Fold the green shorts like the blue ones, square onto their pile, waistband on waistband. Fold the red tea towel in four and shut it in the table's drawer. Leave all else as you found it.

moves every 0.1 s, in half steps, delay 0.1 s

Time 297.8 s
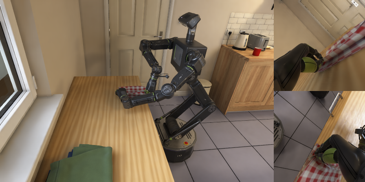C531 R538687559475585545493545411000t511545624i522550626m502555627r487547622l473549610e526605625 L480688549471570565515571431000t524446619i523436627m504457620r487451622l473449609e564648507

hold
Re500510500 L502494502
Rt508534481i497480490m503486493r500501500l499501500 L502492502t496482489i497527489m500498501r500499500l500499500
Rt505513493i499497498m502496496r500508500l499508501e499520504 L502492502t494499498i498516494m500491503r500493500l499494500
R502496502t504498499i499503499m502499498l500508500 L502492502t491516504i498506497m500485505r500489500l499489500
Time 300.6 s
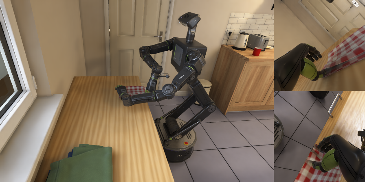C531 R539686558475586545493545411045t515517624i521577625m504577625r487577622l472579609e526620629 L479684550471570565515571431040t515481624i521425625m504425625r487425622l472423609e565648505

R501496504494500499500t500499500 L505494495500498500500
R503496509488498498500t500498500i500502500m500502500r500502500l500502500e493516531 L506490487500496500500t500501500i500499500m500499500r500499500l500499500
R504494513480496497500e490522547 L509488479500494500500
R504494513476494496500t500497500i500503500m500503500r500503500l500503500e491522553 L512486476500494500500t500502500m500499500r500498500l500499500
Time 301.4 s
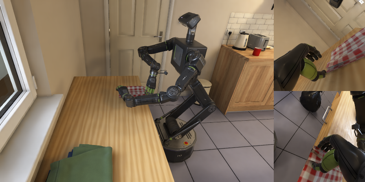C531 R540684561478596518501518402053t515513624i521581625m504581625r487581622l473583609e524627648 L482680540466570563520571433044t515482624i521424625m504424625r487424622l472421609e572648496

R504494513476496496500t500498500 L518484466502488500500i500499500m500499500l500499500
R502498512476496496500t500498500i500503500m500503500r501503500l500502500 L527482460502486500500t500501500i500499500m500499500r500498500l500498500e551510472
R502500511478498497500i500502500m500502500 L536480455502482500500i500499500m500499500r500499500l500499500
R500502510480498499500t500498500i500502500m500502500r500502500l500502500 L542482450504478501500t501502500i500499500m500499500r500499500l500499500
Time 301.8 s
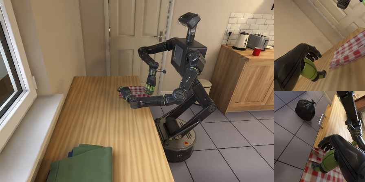C531 R540684562481598499504500400057t515511624i521583625m504583625r488584622l472586609e525631660 L487677531459569560527572436046t514483624i521423625m504423625r487422622l472420609e584649489

R500502510480498499500 L545480448504476501500i500499500r500499500e580508466
R500502510480500497500t500497500i500502500m500502500r500502500l500502500 L544480450504476499500i500499500m500499500l500499500e577510476
R501502508480500497500 L542482452504478499500t500501500i500499500e572506481
R501502508480498499500t500498500i500502500m500502500r500503500l500502500 L540482452504478501500i500499500m500499500r500499500l500499500e571506487
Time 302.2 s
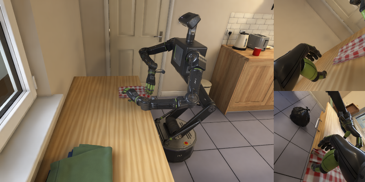C531 R540685563482597484505485401062t515508624i521585625m504585625r488586622l472588609e529637669 L497673519449567554539574444048t515485624i521422625m504422625r487421622l472419609e601650483

R500502510482498499500m500502500r500502500 L540482452504478501500i500499500m500499500e570504491
R500502510482500497500t500498500i500502500m500502500 L544482450504476499500t500501500i500498500m500499500r500499500l500499500e572504495
R501504506484500497500 L552484456504476499500i500499500m500499500r500499500e579506500
R499506504486500498500m500501500r500501500l500501500 L557486460502474498500t500502500i500499500m500499500r500498500l500498500e585500501
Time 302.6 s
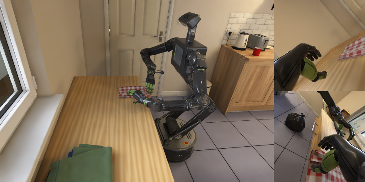C531 R540685564484594471505472404065t515507624i521587625m504587625r488587622l472590609e533641676 L506669508441566546548575455050t515486624i521420625m504421625r487420621l472418609e618651481

R498506502488500498500i500501500 L558488465502474498500t500501500m500499500e584496505
R498506502490500498500t500499500i500501500m500501500r500501500 L558488469502476498500t500501500i500499500m500499500e579500513
R498506502490500498500r500501500 L558490467502476498500t500501500m500499500
R498506502490502498500t500499500i500501500m500501500r500501500l500502499 L558490465502474498500i500498500m500499500r500499500l500499500
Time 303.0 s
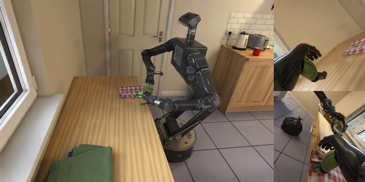C531 R539687564486592464505464407067t515506624i521588625m504588625r488588622l472589609e535644679 L519667499433566534557575466052t515487624i521420625m504420625r487419621l472417609e636650484

R498506502490502498500m500501500r500501500 L558488467502474498500t500501500m500499500
R497506504490500498500t500499500i500501500m500501500r500501500 L555488470502476498500t500501500m500499500
R500504502492500499500 L544490477502482498500
R500502502494500499500 L531494483502488498500
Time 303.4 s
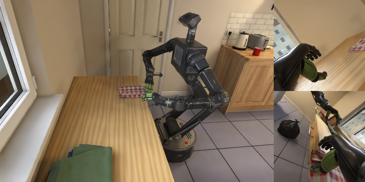C531 R539688564486590458503458409069t515505624i521589625m504589625r487589622l473588610e538647681 L530665492429567523563575478054t515488624i521418625m504419625r487418621l472416609e651648489

L516496490
L504498499500498500500
hold
hold
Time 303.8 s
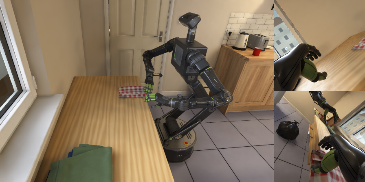C531 R539688564487589456503456410069t515505624i521589625m504589625r487589622l473588610e538647682 L532664491429567522564575481055t515488624i521418625m504418625r487418621l472416609e654648490

hold
hold
hold
L498498502
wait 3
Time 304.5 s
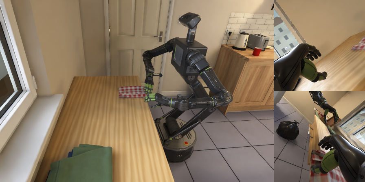C531 R539688564487589456503456410069t515505624i521589625m504589625r487589622l473588610e538647682 L532665491429567522564575481055t515488624i521418625m504418625r487418621l472416609e653648490

R499502496 L502498502
R498504489
R499504484
R500502478
R500500476
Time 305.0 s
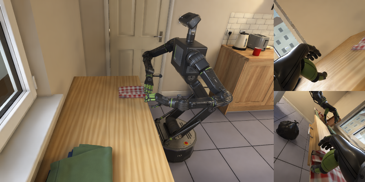C531 R538689561487589456503456410069t515505624i521589625m504589625r487590622l473588610e538648678 L532665491429567522564575481055t515488624i521418625m504418625r487418621l472416609e653648490

R502496474
R503492478
R503488480
R501482482
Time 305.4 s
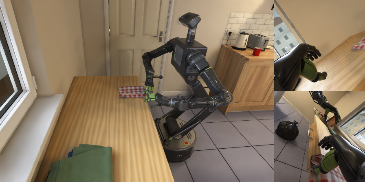C531 R539689555487589457503457410069t515505624i521589625m504589625r487590622l473588610e537649673 L532665491429567522564575481055t515488624i521418625m504418625r487418621l472416609e653648490

R499478484
R499478482
R497480481
R495482481
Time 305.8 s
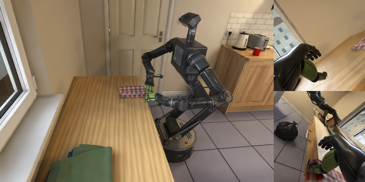C531 R538685550487589457504457410069t515505624i521589625m504589625r487590622l473588610e535648668 L532665491429567522564575481055t515488624i521418625m504418625r487418621l472416609e653648490

R491482482
R484486485
R480490487
R478492486
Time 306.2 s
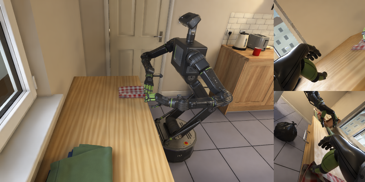C531 R536682546487589457503457410069t515505624i521589625m504589625r487590622l473588610e532645664 L532665491429567522564575481055t515488624i521418625m504418625r487418621l472416609e653648490

R478494488
R475496490498502500500
R475498494498504500500
R474498498500506500500
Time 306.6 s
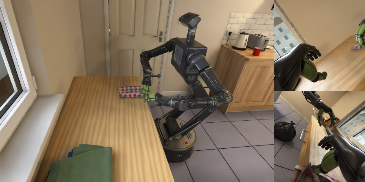C531 R530681543487589456502456410069t515505624i521589625m504589625r487590622l473588610e530643662 L532665491429567522564575481055t515488624i521418625m504418625r487418621l472416609e653648490

R474498500500506500500
R474496498498504500500
R474496498498504502500
R474498498500506502500
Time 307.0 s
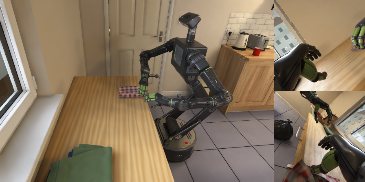C531 R524681543485589456499456410069t515505624i521589625m504589625r487590622l473588610e530641661 L532665491429567522564575481055t515488624i521418625m504418625r487418621l472416609e653648490

R474498498500506500500
R474498498498504500500
R474498498498504500500
R474498498500506500500
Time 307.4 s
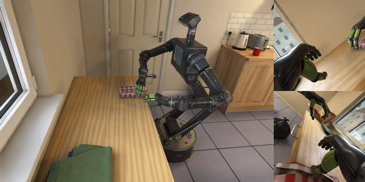C531 R518681542483588456496455411069t515505624i521589625m504589625r487590622l473588610e529640660 L532665491429567522564575481055t515488624i521418625m504418625r487418621l472416609e653648490

R476498498500506500500e495490491
R474496498
R474496498498504502500
R474498500498506502500
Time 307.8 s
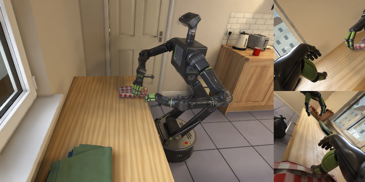C531 R512681541482588457493455411069t515505624i521589625m504589625r487590622l473588610e528638658 L532665491429567522564575481055t515488624i521418625m504418625r487418621l472416609e653648490

R476498500498508500500
R474496498500508500500
R476498498500508500500
R474496500498508500500
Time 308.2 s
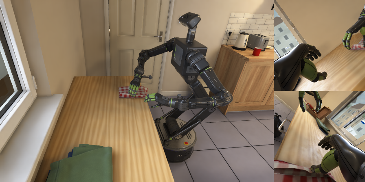C531 R506681540479588457488455412069t515505624i521589625m504589625r487590622l473588610e528639657 L532665491429567522564575481055t515488624i521418625m504418625r487418621l472416609e653648490

R474496500498508500500
R474496500498508500500
R474496500498506502500
R476496500500506502500
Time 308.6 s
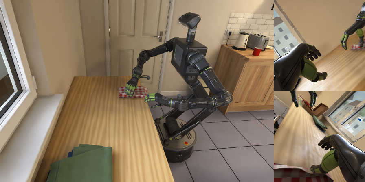C531 R500681539477588458482454413069t515505624i521589625m504589625r487590622l473588610e528639655 L532665491429567522564575481055t515488624i521418625m504418625r487418621l472416609e653648490

R476496498500508500500
R474496498498508500500
R474496500498508500500
R476496500498508500500
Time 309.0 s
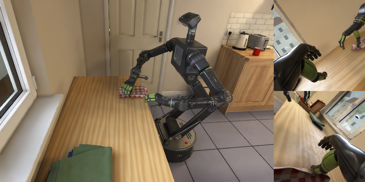C531 R494680539475587458477453415069t515505624i521589625m504589625r487590622l473588610e528639653 L532665491429567522564575481055t515488624i521418625m504418625r487418621l472416609e653648490

R476496498498508502500
R482498499500506502500
R488498502500504500500
R492496501
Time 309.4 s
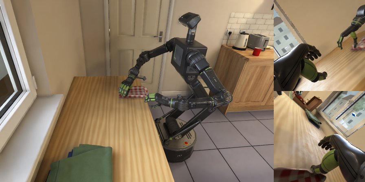C531 R489680538473587459473452416069t515505624i521589625m504589625r487590622l473588610e529640651 L532665491429567522564575481055t515488624i521418625m504418625r487418621l472416609e653648490

R498496502
hold
hold
hold
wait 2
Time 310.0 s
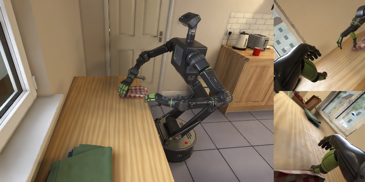C531 R488680538473587459473452416069t515505624i521589625m504589625r487590622l473588610e529640651 L532665491429567522564575481055t515488624i521418625m504418625r487418621l472416609e653648490

hold
R512486500498502502500
R522472500496506501500
R534458501491510503500
R546452505489512504500
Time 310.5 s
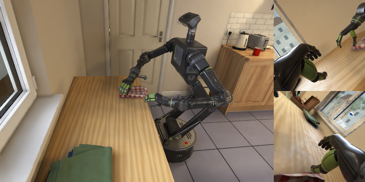C531 R492675538470585457470449419069t515505624i521589625m504589625r487590622l473588610e532645652 L532665491429567522564575481055t515488624i521418625m504418625r487418621l472416609e653648490

R555466521487516504500
R561482536485520506500
R562490544483522505500
R562492544483522505500e581574523
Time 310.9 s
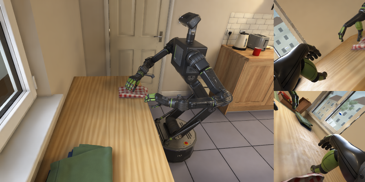C531 R504669544461579453461439431069t515505624i521589625m504589625r487590622l473588610e545662658 L532665491429567522564575481055t515488624i521418625m504418625r487418621l472416609e653648490

R564494543483522505500e586566518
R564494541485522506500
R561500538485522508500
R559506536486522510500
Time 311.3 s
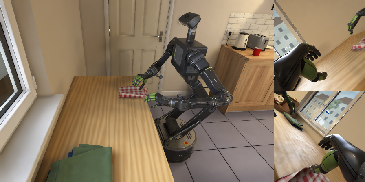C531 R517667553449571451453430446069t515505624i521589625m504589625r487590622l473588610e566676662 L532665491429567522564575481055t515488624i521418625m504418625r487418621l472416609e653648490

R559514536488522512500
R555518533488522514500e619532503
R552522531488522514500
R552520531490522513500
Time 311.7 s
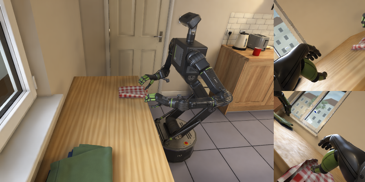C531 R528671561434561455452421462069t515505624i521589625m504589625r487590622l473588610e592683663 L532665491429567522564575481055t515488624i521418625m504418625r487418621l472416609e653648490

R552520533490524513500e601502502
R550520532490524513500
R548522532490522515500
R542524529490522515500
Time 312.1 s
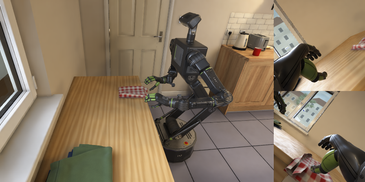C531 R539675569422551464455414477069t515505624i521589625m504589625r487590622l473588610e610683665 L532664491429567522564575481055t515488624i521418625m504418625r487418621l472416609e653648490

R529532523491522517500
R516542515493520519500
R506548511495518521500
R504550511495518521500
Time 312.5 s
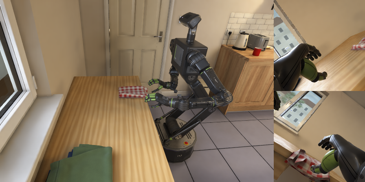C531 R544683573411537474465407489069t515505624i521589625m504589625r487590622l473588610e610683664 L532664491429567522564575481055t515488624i521418625m504418625r487418621l472416609e653648490

R496548510495518521500
R485544506495516517500
R476536500496512512500
R472526498499508508500
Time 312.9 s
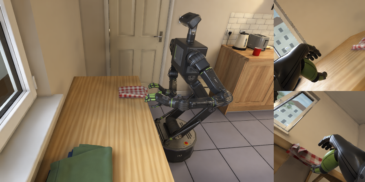C531 R541692574404523483477403496069t515505624i521589625m504589625r487590622l473588610e606684656 L532664491429567522564575481055t515488624i521418625m504418625r487418621l472416609e653648490

R482514499499506504500
R494504501500502500500
hold
hold
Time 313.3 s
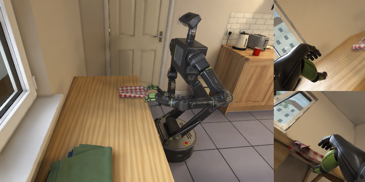C531 R539694574403521486479402497069t515505624i521589625m504589625r487590622l473588610e604684654 L532664491429567522564575481055t515488624i521418625m504418625r487418621l472416609e653648490

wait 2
R496500501
hold
R496500501
hold
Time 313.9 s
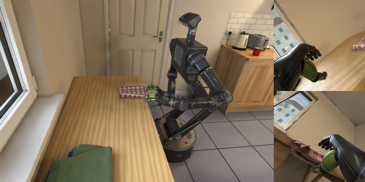C531 R539694574403521485479402497069t515505624i521589625m504589625r487590622l473588610e604684654 L532664491429567522564575481055t515488624i521418625m504418625r487418621l472416609e653648490

hold
R488498500
R478498499
R474498498
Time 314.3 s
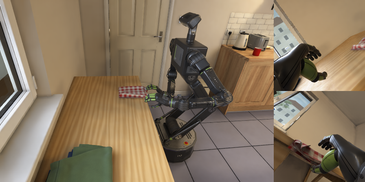C531 R537694574403521485479402497069t515505624i521589625m504589625r487590622l473588610e603684653 L532664491429567522564575481055t515488624i521418625m504418625r487418621l472416609e653648490

R474498498
R476498498
R480496499
R484496499
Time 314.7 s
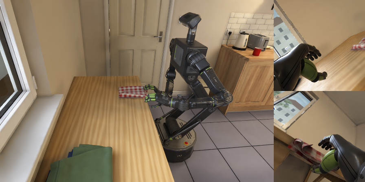C531 R532694573403521485479402497069t515505624i521589625m504589625r487590622l473588610e600684652 L532664491429567522564575481055t515488624i521418625m504418625r487418621l472416609e653648490

R486494500t500501500i500499500r500495500l499500500
R492494501t501507500i500496500m500498500r500493500l500497500
R498492500t500504500i500495500m500495500r500496500l500499499
R502494500t501513500i500493500m500496500r500496500l500499499
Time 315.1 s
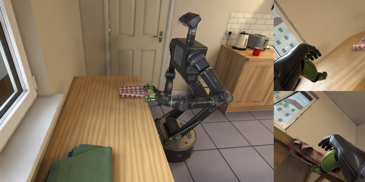C531 R530693573403521485479402497062t515509624i521586625m504587625r488584622l473583611e599684652 L532665491429567522564575481055t515488624i521418625m504418625r487418621l472416609e653648490

R504494503t500503500i500496500m500496500r500498500l499503498
R504492503t500508500i500495500r500495500l499499498
R504492503t501516497i500490499m500494499r500495500l499497498
R502494502t500502500i500498500m500499500l499500498
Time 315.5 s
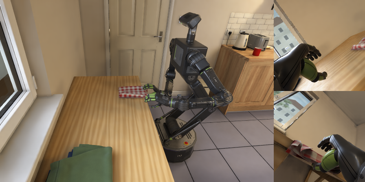C531 R531691573403521485479402497046t515519624i521578625m504582625r488580622l473580610e600684653 L532664491429567522564575481055t515488624i521418625m504418625r487418621l472416609e653648490

R502494502t500510499i500494500m500495500r500495500l499496499
R502494502t499493501i500501501m500496501r500499500l499500500
R502496502t499498500i500498500r500498500l500497500
R504496503m500499500r500498500l500497500
